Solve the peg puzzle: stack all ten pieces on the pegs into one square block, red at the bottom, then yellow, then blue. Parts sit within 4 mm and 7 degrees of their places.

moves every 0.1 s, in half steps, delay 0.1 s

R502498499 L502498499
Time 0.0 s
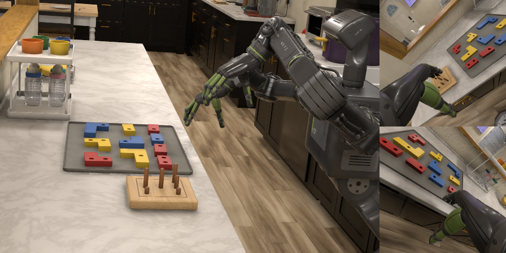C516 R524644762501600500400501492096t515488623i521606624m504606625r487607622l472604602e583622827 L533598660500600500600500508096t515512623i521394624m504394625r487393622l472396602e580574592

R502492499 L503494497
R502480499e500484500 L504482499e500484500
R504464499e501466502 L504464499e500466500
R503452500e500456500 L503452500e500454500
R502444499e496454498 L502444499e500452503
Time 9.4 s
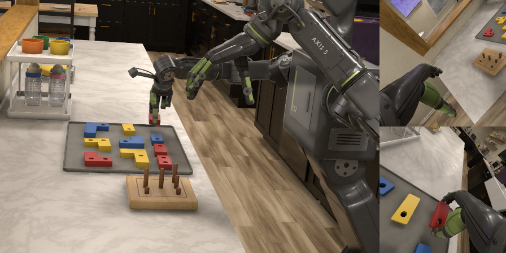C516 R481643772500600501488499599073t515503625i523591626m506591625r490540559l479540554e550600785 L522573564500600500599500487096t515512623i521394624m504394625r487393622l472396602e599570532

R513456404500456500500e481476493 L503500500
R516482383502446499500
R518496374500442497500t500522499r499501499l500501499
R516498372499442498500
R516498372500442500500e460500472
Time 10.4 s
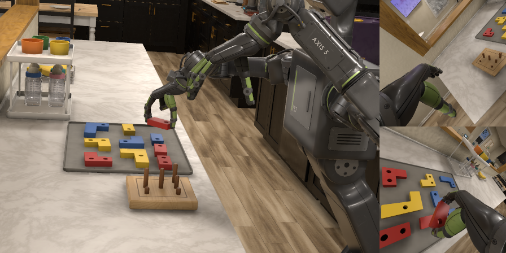C516 R489632712500600501414499552073t515503625i524591625m506591625r490543556l478542551e531594772 L523573564500600500599500487096t515512623i521394624m504394625r487393622l472396602e599570532

R518496374500458500500e442476426
R518496374500462500500e444480414
R518496376499466498500e451494407
R518498376499466498500e459500403
R518498376497466500500e467502404
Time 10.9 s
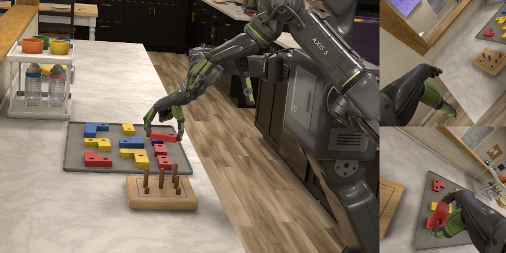C516 R493632678500600501401500517073t515503625i524591625m506591625r490543556l478542551e516589750 L523573563500600500599500487096t515512623i521394624m504394625r487393622l472396602e599570532

R518496376498468501500e473502402
R517496388498472501500e481500405
R514498403500476500500e487498421
R511500433497482500500e494498447
R507506462497490500500e498504473
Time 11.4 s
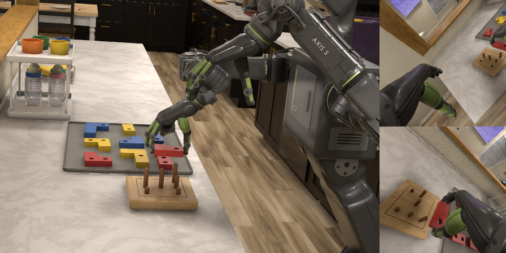C516 R498632644500600502401500487073t515503625i524591625m506591625r490543556l478542551e510589722 L523573563500600500599500487096t515512623i521394624m504394625r487393622l472396602e599571532

R502508487498496501500
Rt502522499
R503502503
hold
hold
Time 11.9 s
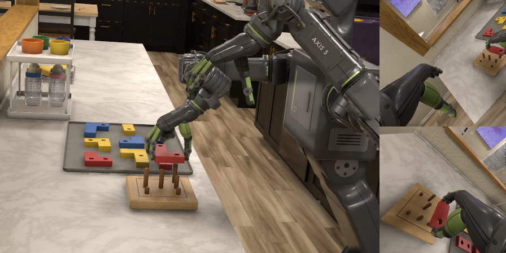C516 R498634641500600501401500485073t516503625i524591625m506591625r490543556l478542551e510590721 L523573563500600500599500487096t515512623i521394624m504394625r487393622l472396602e599570532

hold
hold
hold
R501498504
R502496506
hold
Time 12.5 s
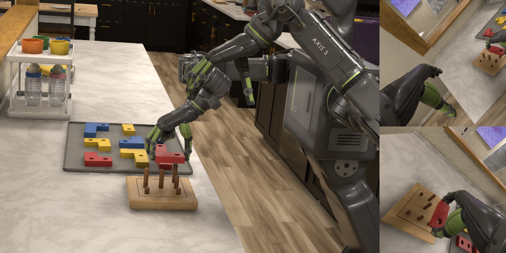C516 R498634641500600501401500485073t516503625i524591625m506591625r490543556l478542551e510590721 L523573563500600500599500487096t515512623i521394624m504394625r487393622l472396602e599570532

hold
hold
R498498504500498500500
R497500505500496500500
R500506506t500522499
R501510504
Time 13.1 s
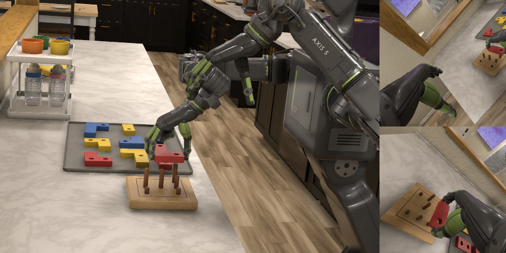C516 R498634642500600501401500483073t516503625i524591625m506591625r490543556l478542551e510590722 L523573563500600500599500487096t515512623i521394624m504394625r487393622l472396602e599570532

R501510502
R501510502
R501514502
R503518503
R503526503
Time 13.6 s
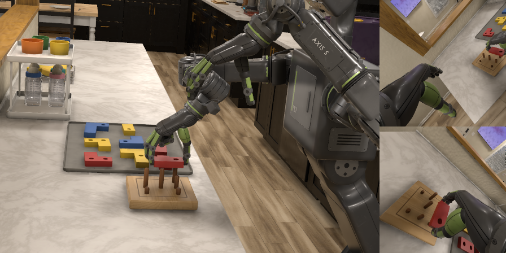C516 R498638642500600501401500483073t516503625i524591625m506591625r490543556l478542551e510592722 L523573563500600500599500487096t515512623i521394624m504394625r487393622l472396602e599570532

R503532503
R501534502
R501532502
R503528503
R503520503
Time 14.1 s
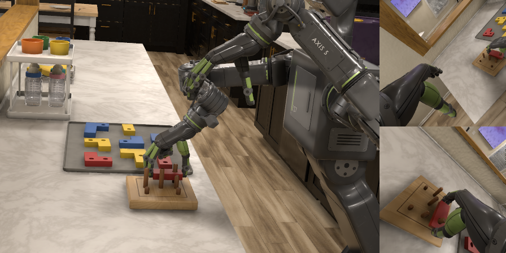C516 R498647642500600501401500483073t516503625i524591625m506591625r490543556l478542551e511597723 L523573563500600500599500487096t515512623i521394624m504394625r487393622l472396602e599570532

R503510503
R501502502
hold
hold
Rt500517500i500492501m500491499
Rt500506500i500497500m500497500
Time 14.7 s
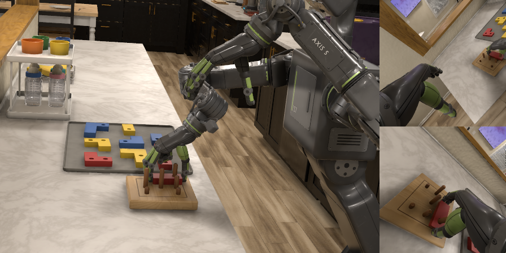C516 R498649642500600501401500483073t516503625i524591625m506591625r490543556l478542551e511599723 L523573563500600500599500487096t515512623i521394624m504394625r487393622l472396602e599570532

Rt500499500i500501500m500501500
Rt500497500i500503500m500503500
Rt500497500i500504500m500504500
hold
R503496503r500499502l500499501
R503482503t500499500r500498506l500500503
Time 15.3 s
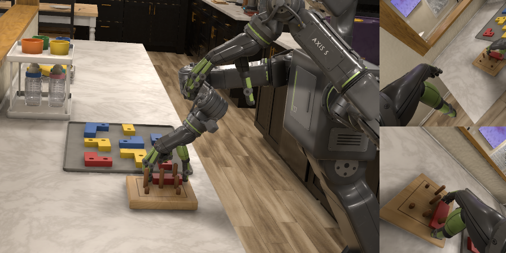C516 R498649642500600501401500483081t515499625i524595625m506595626r490543556l478542551e511599723 L523573563500600500599500487096t515512623i521394624m504394625r487393622l472396602e599570532

R501464502t500506500i499494500m500494500r500497510l501498508e496478495
R501438502t500512500i499488500m500488500l501498507e493460495
R501422504500496500500t500511500i500488500m500488500
R502430517500476500500t499510500i500490500m500490500
R501450528500456500500t500505500i500498500m500498500
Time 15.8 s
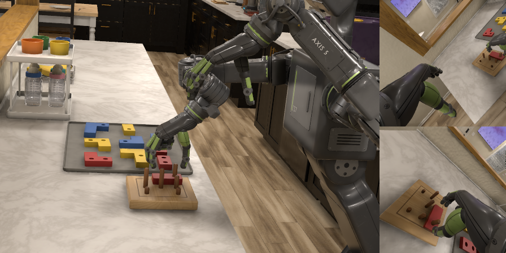C516 R498638642500600501402500482061t516509625i524585625m506585626r490540566l479539559e510592723 L523573563500600500599500487096t515512623i521394624m504394625r487393622l472396602e599570532

R499474538500442500500t500502500i500497500m500497500
R498492541502434499500t500501500m500497500
R498500541500430497500t500510499i500493500m500493499r500500498l500500498
R498500541499430498500t500503500i500498500m500498500r500500499l501500500e528496581
R498500541498430501500t500499500i500501500m500501500r500500501l500500501e529498570
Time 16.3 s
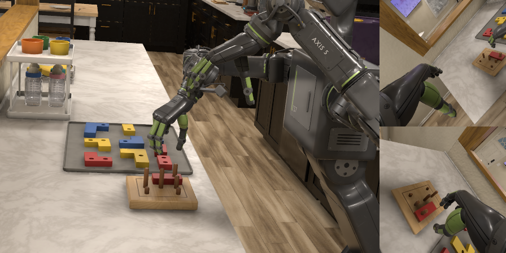C516 R497631651501600501424501435047t515516624i524578626m506578625r490540566l479539559e514589743 L523573564500600500599500487096t515512623i521394624m504394625r487393622l472396602e599570532

R498498541500430500500r500500501
R498500541500430500500
R498500541500430500500
R500502543500430500500
R500500543500430500500
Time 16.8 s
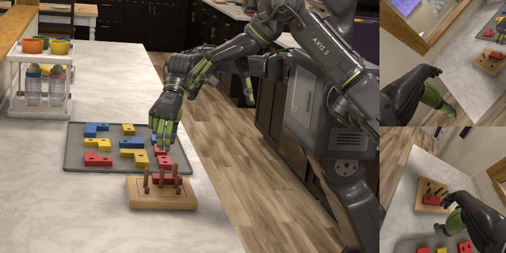C516 R496632661500600501478501402049t515515624i524579626m506579625r490540566l478539560e520589757 L523573563500600500599500487096t515512623i521394624m504394625r487393622l472396602e600570532

R500500543500430500500
R500500540500430500500
R500500540500430500500
R500500540500430500500
R500500540501430502500e483498468
